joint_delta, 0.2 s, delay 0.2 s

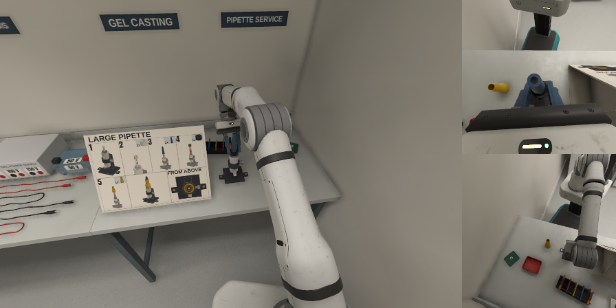R joints -22 51 58 0 106 0, 589 210 158, -53 -21 -82, -36 93 0, 32. Torso joints 432. Camera 7 159 670, 73 8 -67, 11 -99 0

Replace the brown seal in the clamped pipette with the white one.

R501499501507497512513
